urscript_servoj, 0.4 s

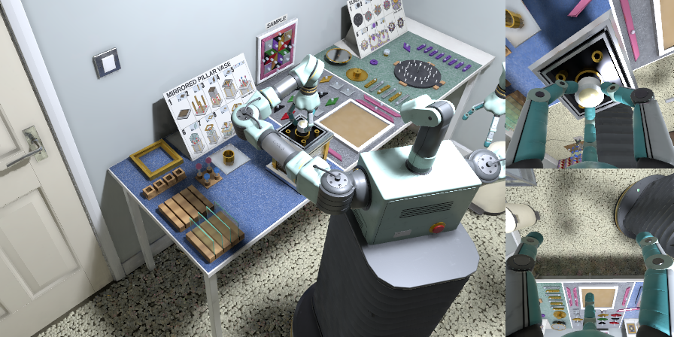R joints 120 88 -94 122 -132 144 70, 304 -452 254, 0 0 -100, 0 100 0, 142, tips 0 -82 147, 71 41 147, -71 41 147. L joints 91 34 -73 101 -137 135 -39, 493 158 221, 0 0 -100, 55 -83 0, 39, tips 0 27 146, 24 -14 146, -24 -13 146. Torso joints 314. Base. Camera -705 610 1329, 67 -15 -73, -21 -98 1
servoj([2.0877, 1.5399, -1.6377, 2.1334, -2.3059, 2.5183, 1.2143]) # right
rq_move(0) # right
set_thumb([0.000, -0.082, 0.147]) # right
set_index([0.071, 0.041, 0.147]) # right
set_middle([-0.071, 0.041, 0.147]) # right
servoj([1.5818, 0.5868, -1.2826, 1.7620, -2.3890, 2.3553, -0.6814]) # left
rq_move(185) # left
set_thumb([0.000, 0.027, 0.146]) # left
set_index([0.024, -0.014, 0.146]) # left
set_middle([-0.024, -0.013, 0.146]) # left
set_torso([0.314])
set_base([0.000, 0.000, 0.0000])

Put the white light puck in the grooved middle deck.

servoj([1.5264, 0.5944, -1.2857, 1.7798, -2.4083, 2.3122, -0.6552]) # left
rq_move(212) # left
set_thumb([0.000, 0.012, 0.140]) # left
set_index([0.005, -0.003, 0.137]) # left
set_middle([-0.004, -0.002, 0.137]) # left
set_base([0.000, 0.000, -0.0001])
